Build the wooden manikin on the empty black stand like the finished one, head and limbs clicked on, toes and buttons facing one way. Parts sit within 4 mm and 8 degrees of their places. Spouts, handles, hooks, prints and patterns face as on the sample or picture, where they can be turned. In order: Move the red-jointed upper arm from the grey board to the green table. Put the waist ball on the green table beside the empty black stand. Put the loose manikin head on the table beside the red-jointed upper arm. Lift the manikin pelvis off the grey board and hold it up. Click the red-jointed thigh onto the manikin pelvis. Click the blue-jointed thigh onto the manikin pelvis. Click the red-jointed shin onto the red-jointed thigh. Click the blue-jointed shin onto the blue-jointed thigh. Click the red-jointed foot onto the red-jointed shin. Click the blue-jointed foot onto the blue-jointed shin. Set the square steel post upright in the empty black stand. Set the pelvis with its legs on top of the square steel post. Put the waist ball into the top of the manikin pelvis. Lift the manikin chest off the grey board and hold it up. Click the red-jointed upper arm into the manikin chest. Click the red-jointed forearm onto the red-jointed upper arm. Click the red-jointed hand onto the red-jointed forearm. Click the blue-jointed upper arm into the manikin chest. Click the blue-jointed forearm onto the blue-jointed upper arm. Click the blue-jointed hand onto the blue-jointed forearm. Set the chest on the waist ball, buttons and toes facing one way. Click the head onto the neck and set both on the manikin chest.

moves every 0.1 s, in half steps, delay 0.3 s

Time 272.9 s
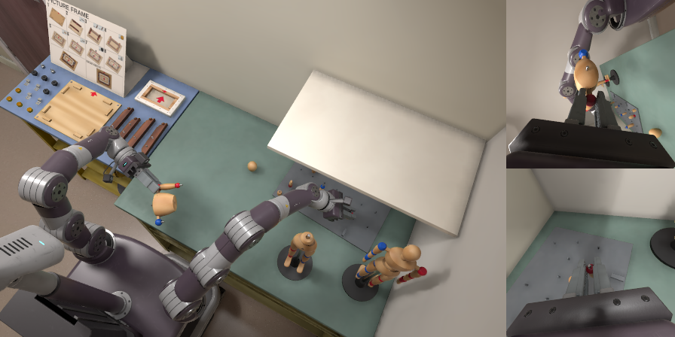C564 R584803355576564493492499400015e489737321 L423757359573522436516586548020e362710340

hold
R488478495 L506506499500504504500
R474460492503498498500 L516514500501508509500
R449454488512492497500 L526524501501514513500
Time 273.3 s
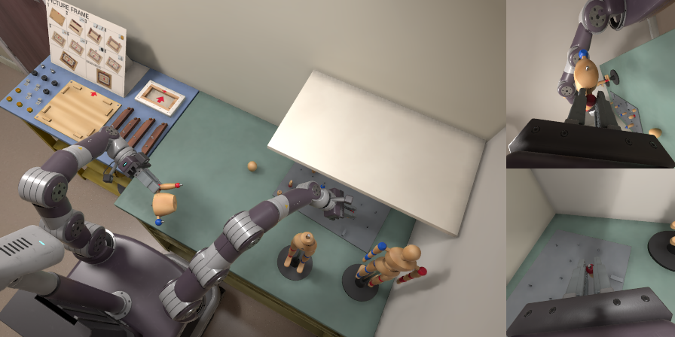C564 R584800355576564493492499400015e489736320 L423757359573522436516586548020e362710340

R425460486519486496500 L534532499502516515500
R413466493525480499500 L537536497503516517500
R411476503528476505500 L535534493504514514500
R413484513531476510500 L528526496502510511500
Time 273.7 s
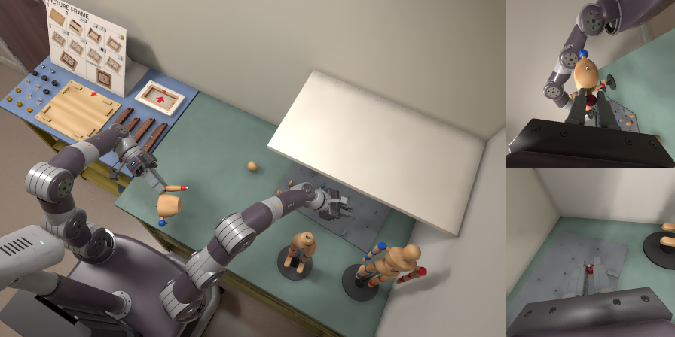C564 R577793354578563500496505400015e484729317 L428761360566528431513587548020e364711344

R413488521530476512500 L517518497501506506500
R413490525530476515500
R414490527529476518500 L499500498
R412490528526476522500
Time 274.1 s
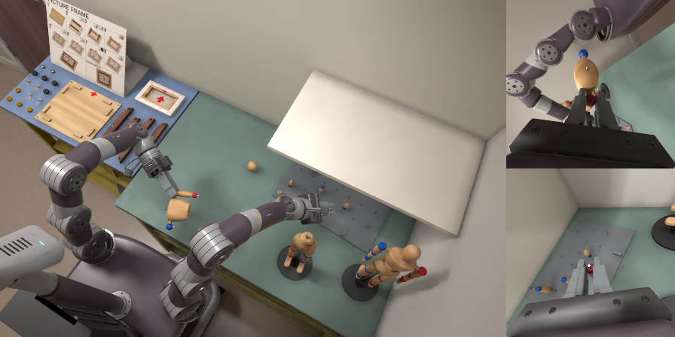C564 R559788355574562524511525404015e470717306 L435767359556535425509587548020e371713351

R412490528526476524500 L499498498
R414490527524476525500
R414490527521476527500
R413488525519476528500
